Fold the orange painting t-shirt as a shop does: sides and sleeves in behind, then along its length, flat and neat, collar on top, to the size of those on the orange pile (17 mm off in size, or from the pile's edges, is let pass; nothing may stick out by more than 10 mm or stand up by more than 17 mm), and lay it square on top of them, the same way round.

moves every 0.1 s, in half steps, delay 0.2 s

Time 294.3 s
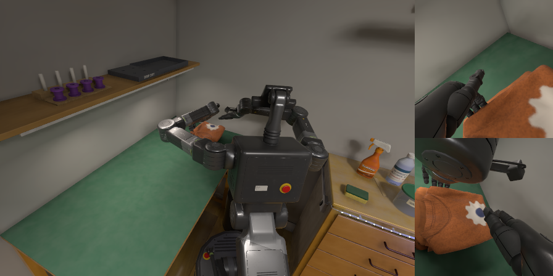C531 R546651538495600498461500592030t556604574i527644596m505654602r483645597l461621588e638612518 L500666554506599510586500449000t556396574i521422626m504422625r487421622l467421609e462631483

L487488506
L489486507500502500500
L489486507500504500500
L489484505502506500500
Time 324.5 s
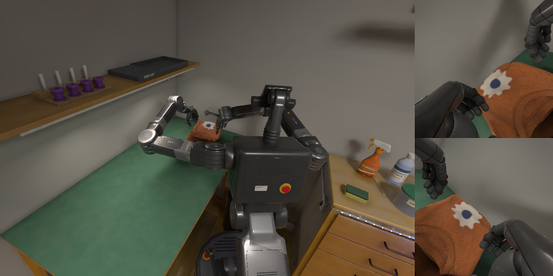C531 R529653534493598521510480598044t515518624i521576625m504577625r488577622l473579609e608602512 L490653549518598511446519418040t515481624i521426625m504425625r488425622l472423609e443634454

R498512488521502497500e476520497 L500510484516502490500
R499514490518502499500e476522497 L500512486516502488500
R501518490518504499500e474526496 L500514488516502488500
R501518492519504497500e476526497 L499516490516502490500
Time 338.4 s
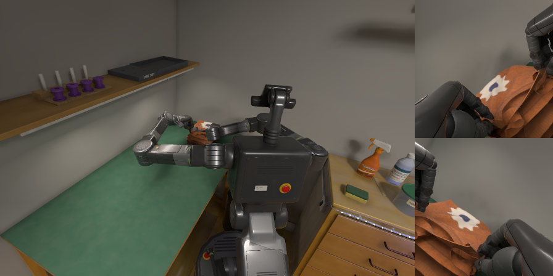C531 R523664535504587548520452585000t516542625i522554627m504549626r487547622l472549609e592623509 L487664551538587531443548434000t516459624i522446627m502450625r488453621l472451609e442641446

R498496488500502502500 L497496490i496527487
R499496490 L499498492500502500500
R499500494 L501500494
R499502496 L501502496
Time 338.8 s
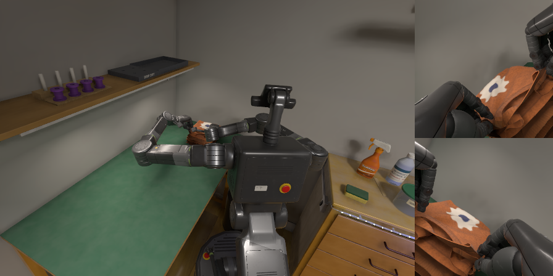C531 R522664533504588548522452585000t516542625i522554627m504549626r487547622l472549609e591623508 L486664549537588531442548434000t516458623i522445627m502450625r488453621l472451609e442641445

R501504496 L500504498
R503506496 L502506498
R502508498 L502506498
R500508498 L503506496
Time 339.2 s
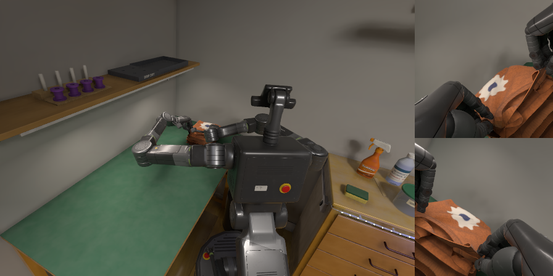C531 R521665532504588548522452585000t516542625i522554627m504549626r487547622l472549609e590623508 L486665549538587530442548435000t516458623i522445627m502450625r488453621l472451609e442641444

R500506498 L500506498
R500506498 L500506498
R500504498 L500504498
R500504498 L500502498
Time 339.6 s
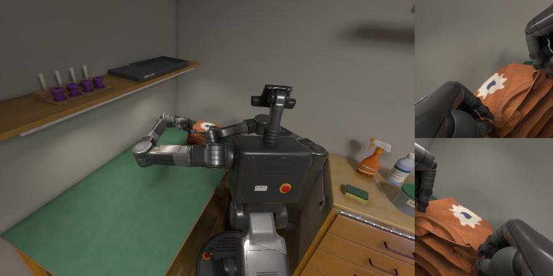C531 R521667532504588548522452585000t516542625i522554627m504549626r487547622l472549609e589624507 L486667549538587530441548435000t516458623i522445627m502450625r488453621l472451609e442642444

R500502500 L498500500
R500500500
R500500500 L500498500
hold
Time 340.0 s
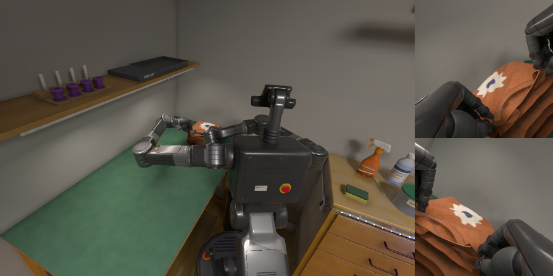C531 R520667532504588548522452585000t516542625i522554627m504549626r487547622l472549609e589625507 L485667549538587530441548435000t516458623i522445627m502450625r488453621l472451609e442642444

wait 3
R501496496498498500500t505537479i497477489m501489493r500501500l500502500 L502496498498500502500t504467482i496524489m503509495r500498501l500498500
R501496496496494501500t502519490i498492496m500501497r499508500l498509501 L501496496495500503500t502484492i498511495m502500498r499492501l499493501
R501494494494492501500t500493498i499510500m500512500r499518500l498516501 L501494494495500503500t500507500i498493499m502487500r499483501l499483501
R501494494494492501500t500481500i499512499m500515500r500520500l500518500 L499494492497500506500t499517501i499486499m501484500r500482500l500481500
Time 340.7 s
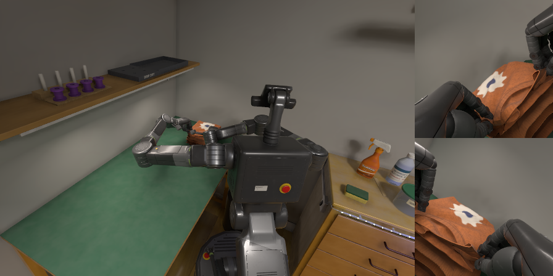C531 R520667532503588547521453586000t515543625i522555627m504549626r487548622l472550609e589625507 L485667549537588530441547434000t516458623i523445627m502449625r488452622l472450609e442642444

R499492492494492501500t499478501i499514499m501515500 L499492490497500506500t499520502i499485499m502484501l501487499
R499494490492492503500t499485501i500509499m500512500r501507500 L497492490495500503500r501492499l501493499
R499494490492492503500t500496500i500503500m500507500l501504499 L497492490495500503500t500505500i500497499m500497500r500496500l501496499
R500494488494492501500m500503500 L498494488495500503500t501500500
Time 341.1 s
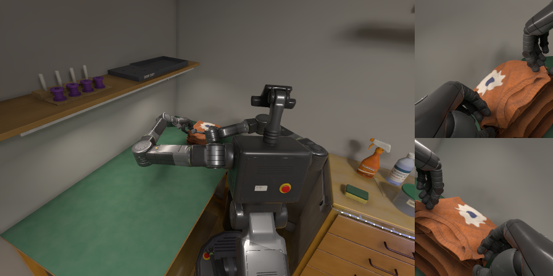C531 R520667531500590544517457589022t515528624i521567626m504563625r487567622l471568610e591624508 L485667548535590528440544433023t515472624i521433626m504434625r487434622l472432610e442641444

R500492488494492501500 L498494488495500503500t500499500i500501500l500499500
R498494486494492501500 L498492486495500503500t500499500
R496494485494492501500e502506502 L498492486495500505500
R496494483494492501500 L496492483e495486491
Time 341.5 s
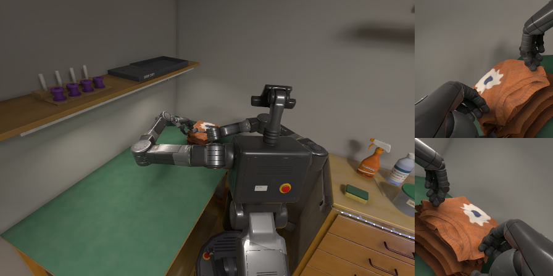C531 R519666529497592538511462592031t515524624i521570626m504570625r488570622l472572609e593623510 L483666545533591524439540432031t515476624i521430625m504430625r487430622l472428609e441639443

R496494483492492501500 L494494483495500503500
R497494481492492501500 L495492481495500503500
R495494481494492501500 L495494479495500503500
R495494481494492501500e496488497 L495492479497500504500
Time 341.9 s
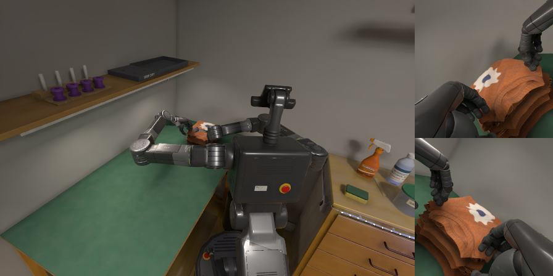C531 R517665525494594533506467594031t515524624i521570626m504570625r488570622l472572609e594624510 L482665542530593521438536430031t515476624i521431625m504430625r487430622l472428609e440636440

R493492479494492499500e496480497 L495490479497500504500
R495490479494492499500e496478497 L495488479495500505500
R495488479492492501500e496486497 L493486481495500505500
R494484483492494501500 L494486483495500503500
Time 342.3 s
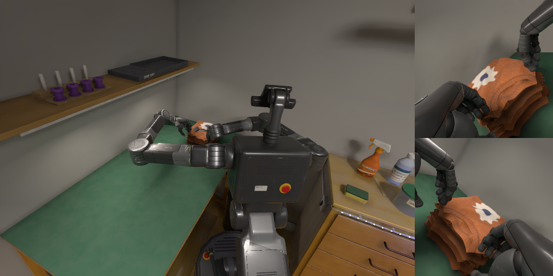C531 R516665522492595529502471596031t515524624i521570626m504570625r488570622l472572609e594622510 L481664538528594519437533430031t515476624i521431625m504430625r487430622l472428609e439634438

R497490490496496499500 L498490488
hold
R502498498 L502496498
hold
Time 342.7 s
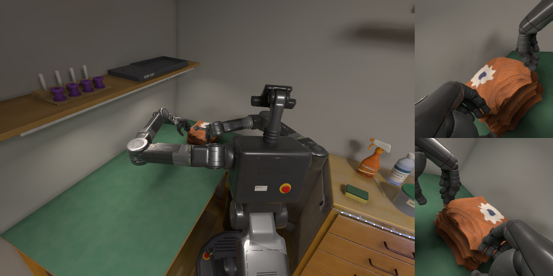C531 R515663518491597524497475597031t515524624i521570626m504570625r488570622l472572609e594619510 L479662535526595517437530429031t515476624i521431625m504430625r487430622l472428609e439632436

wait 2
R504490499498500502500t500497500i500503500m500503500r500503500l500503500 L502490500500500502500t500503500i500497500m500497500r500497500l500497500
R504484499496500501500t500492500i500508500m500508500r500509500l500508500e504482501 L502484500497498504500t500509500i500491500m500491500r500491500l500491500
R506478499494500501500t500486500i500513499m500513500r500512500l500514500e502468498 L502478500495498505500t500514500i500486500m500486500r500487500l500486500
R506476499494500499500i500511499m500511500r500512500l501509500e504468499 L502478500495496505500r500489500
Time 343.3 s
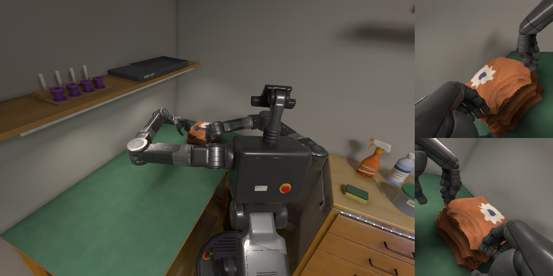C531 R515662518491597524497476597032t515524624i521570626m504570625r488570622l472572609e594619510 L479662535526595516436529429032t515476624i521430625m504430625r487429622l472428609e439633436

R508474501492500501500i500507500e504472499 L500476502495496505500
R508474501492500501500t500497500l500503500e510478501 L502478502493496505500
R510476503492500501500e508474499 L501478504493496505500
R510482503492500501500e508476499 L501482504493496505500l500499500
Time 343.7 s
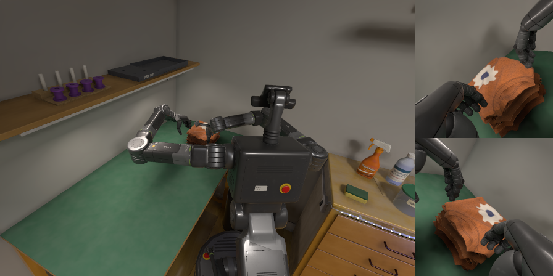C531 R516658519491598519497481598059t515510624i521584625m504584625r488585622l473584609e597612510 L478657536521597513437524426059t515490624i521416625m504416625r487416622l472414609e439632439

R509484507492502501500e508478499 L499484506493496505500
R509488507492502501500e506480499 L501486508493494505500
R510488512492504501500e508480499 L504486513493494505500
R514488514494504501500e512486502 L506486515493494507500
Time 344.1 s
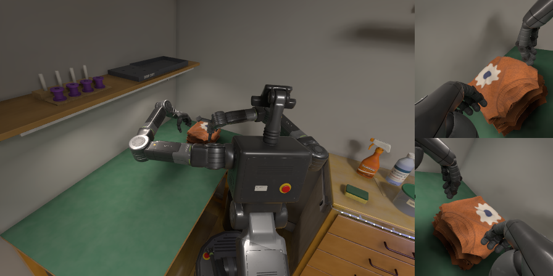C531 R517654520490599513498487599060t515509624i521584626m504584625r488585622l472587609e599607510 L478655537518598509439518423060t515490624i521416625m504416625r487416622l472413609e440632443

R518488519494504501500e514492504 L507488521493494507500
R517488521494504501500 L509490523493494505500
R517490523492504501500 L511490526491494505500
R519492523492504501500 L510490528491496505500
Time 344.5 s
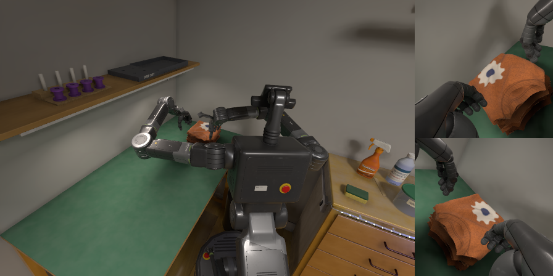C531 R519653522490599509500491600060t515509624i521584626m504584625r488585622l472587609e602605511 L479653540514599505441512420060t515491624i521416625m504416625r487416622l472413609e441632448

R521494525494504499500 L512492532493496505500
R522494527494504499500 L512492532495494505500
R520494527494504501500 L514492532495494505500
R521494525494504501500 L514494532493496505500
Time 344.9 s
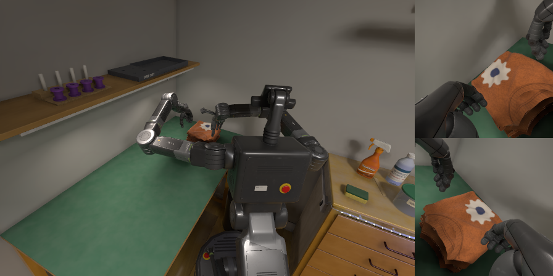C531 R522652527490599504503496600060t515509624i521584626m504584625r488585622l472587609e605605512 L480652546511599500444506418060t515491624i521416625m504416625r487416622l472413609e444633457

R521494525 L512496530493496505500
R519496525496502501500 L510496530495496505500
R517498523496502501500 L511494526497496504500
R514498518496502499500 L511496522497496504500
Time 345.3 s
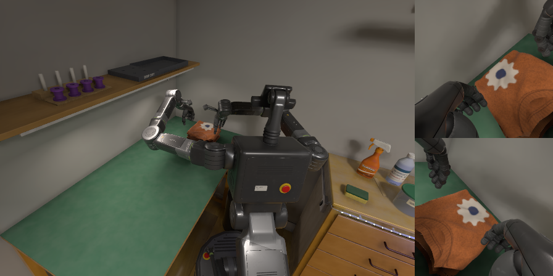C531 R526651533490600500506500600060t515509624i521584626m504584625r488585622l472587609e609606514 L482651553507600495447500415060t515491624i521416625m504416625r487416622l472413609e449632466

R511498510
hold
hold
L502498498
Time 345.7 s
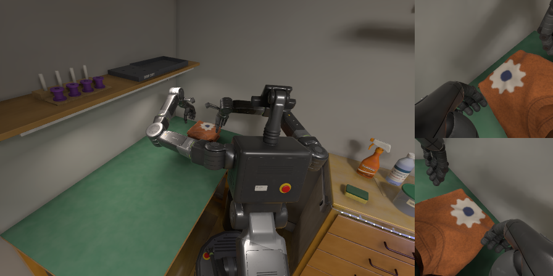C531 R529651537490599498507503600060t515509624i521584626m504584625r488585622l472587609e612606514 L484651557505600493449497414060t515491624i521416625m504416625r487416622l472413609e452631471

hold
hold
hold
Rt516509501i501510499m500505501
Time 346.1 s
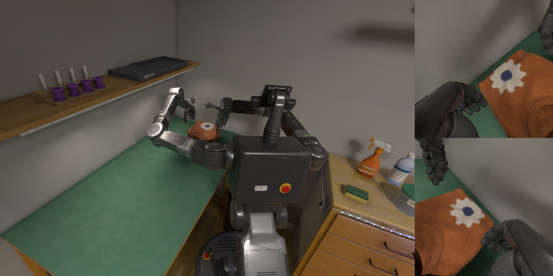C531 R529651537490599498507503600060t515509624i521584626m504584625r488585622l472587609e612606514 L484651557505600494449497414060t515491624i521416625m504416625r487416622l472413609e452631471

Rt542529495i503531493m500518502r499511500l499503499
Rt553552479i504543483m500544495r498529497l496509497
Rt537568461i504541478m500559479r496546486l491524487
Rt498569454m500545477r496544478l490530479
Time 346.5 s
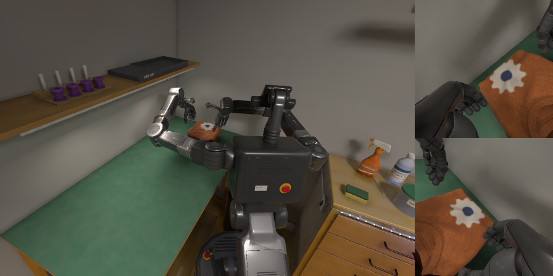C531 R529651537490599498507503600061t546526624i523606622m504597627r487592622l472589609e612606514 L484651557505600494449497414060t515491624i521416625m504416625r487416622l472413609e452631471

Rt484546468i502510492m500518488r498524484
Rt487520485i501508492m500508492r499510491
Rt493506496i501506494r499506494l498505495
Rt496501500
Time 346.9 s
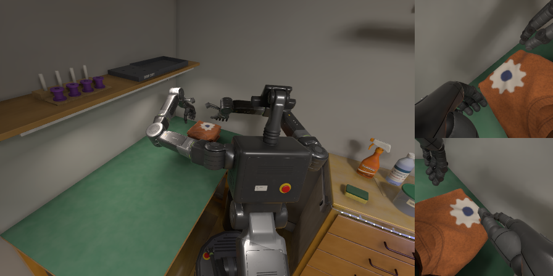C531 R529651537490599498507503600027t560602575i526638603m504649607r483639603l462620589e612606514 L484651557505600494449497414060t515491624i521416625m504416625r487416622l472413609e452631471

R500502500502500500500
R499506504504500501500t499500501
R499508508506500499500l500500499
R499508508508500497500l500499500
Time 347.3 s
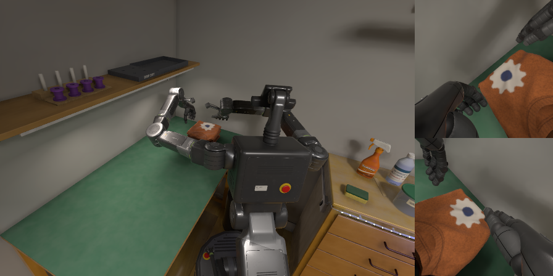C531 R529652537490600499507502600030t555604574i527644597m504653602r482645598l460623585e612607514 L484651557505600494449497414060t515491624i521416625m504416625r487416622l472413609e452631471

R497510508510500497500
R497514510510502499500
R496514512510500499500l500501500
R496516512510500497500
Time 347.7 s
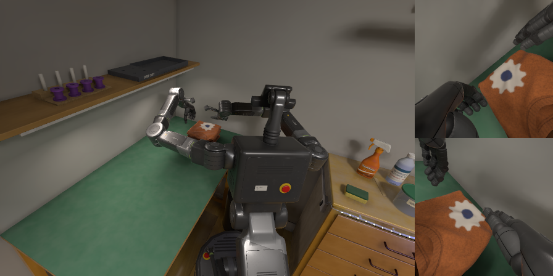C531 R528654540492600505507495600030t556604575i527644597m504653602r482645598l460622585e610607514 L484651557505600494449497414060t515491624i521416625m504416625r487416622l472413609e452631471

R496514512510500497500
R496514512510502497500l500500499
R499508508508500499500
R500502502504500499500l500501498 L502496498
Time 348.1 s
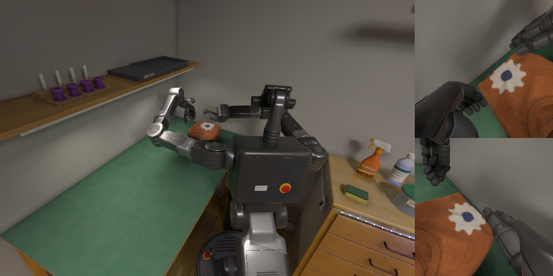C531 R527657543493599511507489599030t556604575i527644597m504653602r482645598l460623585e608608514 L484651557505600494449497414060t515491624i521416625m504416625r487416622l472413609e452631471

Rl500501498
R502498498
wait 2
R499506504504500499500l499502498e494516501
R497514510510500497500e488524500
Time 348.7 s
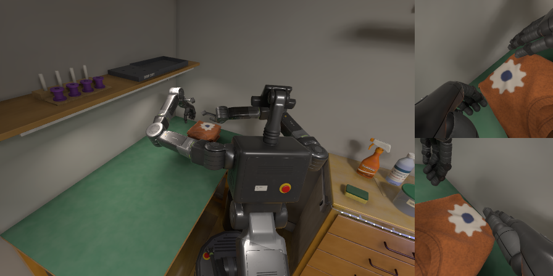C531 R526658544494599514507487599030t556604575i527644597m504653602r482645598l461621588e607609514 L484651557505600494449497414060t515491624i521416625m504416625r487416622l472413609e452631471

R496518514512500498500l500502497e486528500
R496516516512500498500l500502497e486522498
R496520514512500498500l500500499e484530500
R496518514514502498500e484528498
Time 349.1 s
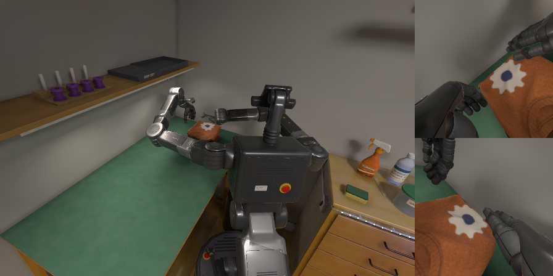C531 R526661547496598520507480598030t556604575i527644597m504653602r482645598l460623585e605613514 L484651557505600494449497414060t515491624i521416625m504416625r487416622l472413609e452631471

R496520516512502498500l500499501e484528498
R494516515512500498500e484526496
R494520513513500496500e484530496
R496516514513500496500e484528496
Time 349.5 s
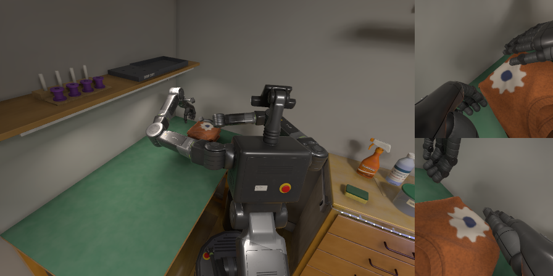C531 R524666550498596529508472596030t556604575i527644597m504653602r482645598l460623585e603619514 L484651557505600494449497414060t515491624i521416625m504416625r487416622l472413609e452631471

R498518512512500498500e486528496
R498516514512500498500e488526496
R496514512510500497500e487526494
R497514510508500497500e487528494
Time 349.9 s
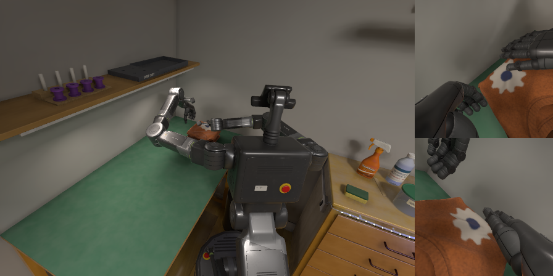C531 R523670554501593537507463593030t556604575i527644597m504653602r482645598l460623585e600624513 L484651557505600494449497414060t515491624i521416625m504416625r487416622l472413609e452631471

R497510510508502499500e489526494
R499512508508502499500e489524494
R499510508508500499500e491518495
R499508506508500499500
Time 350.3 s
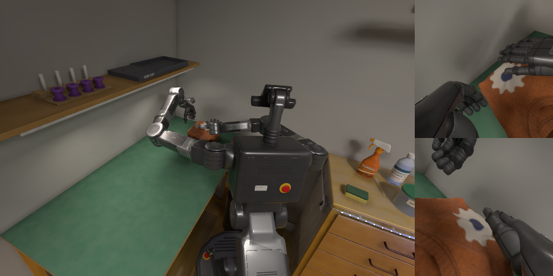C531 R522673556502591542507458590030t556604575i527644597m504653602r482645598l460623585e598629512 L484651557505600494449497414060t515491624i521416625m504416625r487416622l472413609e452631471

R500504502
hold
hold
hold
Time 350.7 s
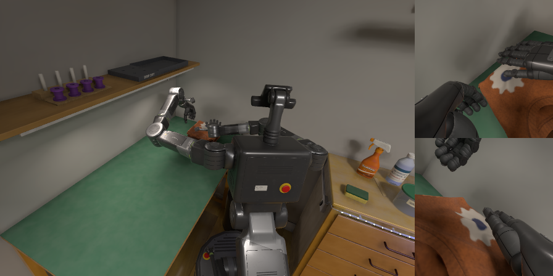C531 R522675558503589546506454589030t556604575i527644597m504653602r482645598l460623585e598630511 L484651557505600494449497414060t515491624i521416625m504416625r487416622l472413609e452631471

R502506498
R502516498
R502520498
R502518498
R502516498
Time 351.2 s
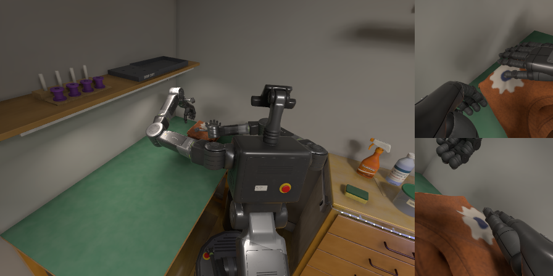C531 R522677558503589546506454589030t556604575i527644597m504653602r482645598l460623585e597632511 L484651557505600494449497414060t515491624i521416625m504416625r487416622l472413609e452631471

R502514498
R502510498
R502508498e498520498
R502508498e501526496
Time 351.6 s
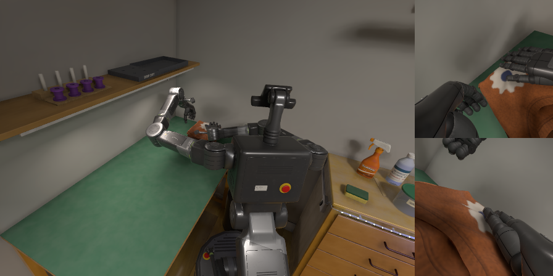C531 R522681558503589546506454589030t556604575i527644597m504653602r482645598l460623585e597634511 L484651557505600494449497414060t515491624i521416625m504416625r487416622l472413609e452631471

R504508499e501524496
R502504500e499514496
R502504498
hold
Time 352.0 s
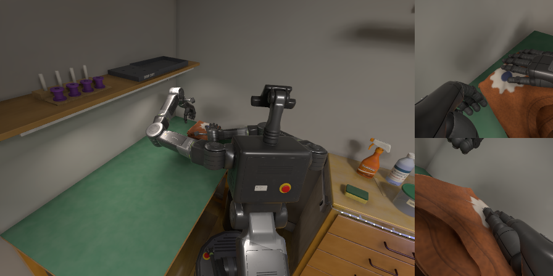C531 R522682558503589546506454589030t556604575i527644597m504653602r482645598l460623585e597638510 L484650557505600494449497414060t515491624i521416625m504416625r487416622l472413609e452631471

R502500498
hold
hold
hold
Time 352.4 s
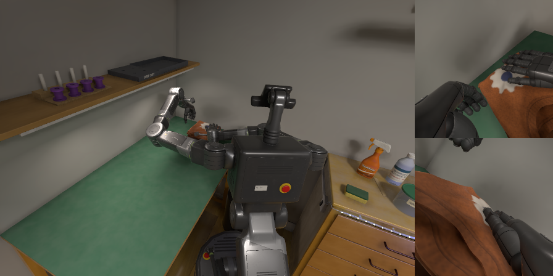C531 R522683558503589546506454589030t556604575i527644597m504653602r482645598l460623585e597638510 L484651557505600494449497414060t515491624i521416625m504416625r487416622l472413609e452631471

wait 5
R502492498
R502486498
R502480498
R502478498
R502478498
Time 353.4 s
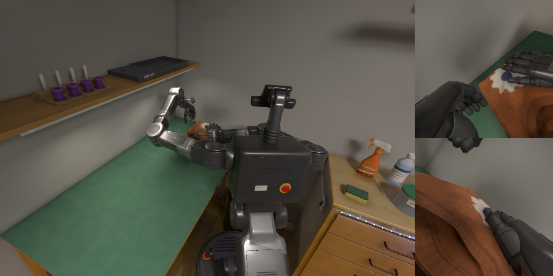C531 R522682558503589546506454589030t556604575i527644597m504653602r482645598l460623585e598637511 L484651557505600494449497414060t515491624i521416625m504416625r487416622l472413609e452631471

R502478498
R502480498
R502480498
R507482495498500502500
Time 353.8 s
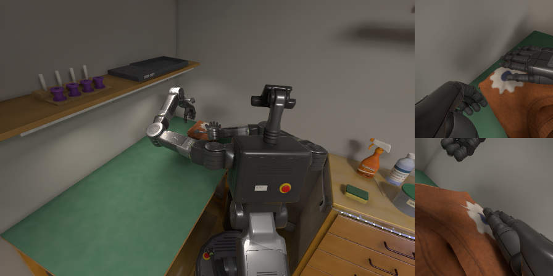C531 R522678558503589546506454589030t556604575i527644597m504653602r482645598l460623585e598635511 L484651557505600494449497414060t515491624i521416625m504416625r487416622l472413609e452631471

R511482491494500501500
R514480490492502503500
R516478490491502505500
R518476488489502505500
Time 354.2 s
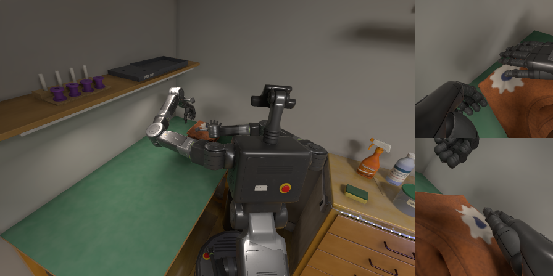C531 R523675557503590544507456589030t556604575i527644597m504653602r482645598l460623585e599633512 L484651557505600494449497414060t515491624i521416625m504416625r487416622l472413609e452631471

R520474489487504504500e515480508
R520472487487504504500e513470508
R520470487487502504500e515470508
R520470485485502504500e517468506
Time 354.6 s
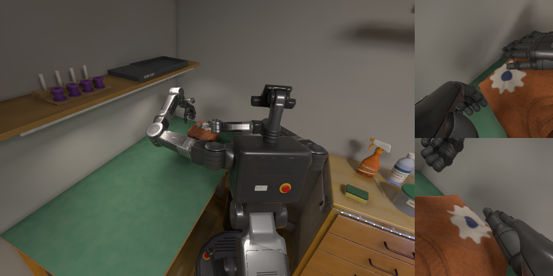C531 R526670555500593536510464593030t556604575i527644597m504653602r482645598l460623585e604629514 L484651557505600494449497414060t515491624i521416625m504416625r487416622l472413609e452631471

R522470485485504504500e517464506
R523468483485504504500e520466505
R524468485485504504500e520468505
R522468485485504506500e522464503
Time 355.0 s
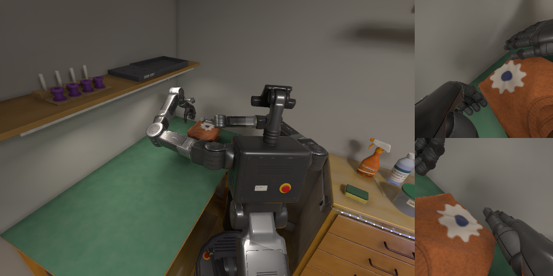C531 R530665551498596527513473595030t556604575i527644597m504653602r482645598l460623585e608622515 L484651557505600494449497414060t515491624i521416625m504416625r487416622l472413609e452631471

R522470485485504506500e522468503
R522470485485502504500e522466501
R522470487487502504500e520466501
R520472487487502504500e518474501
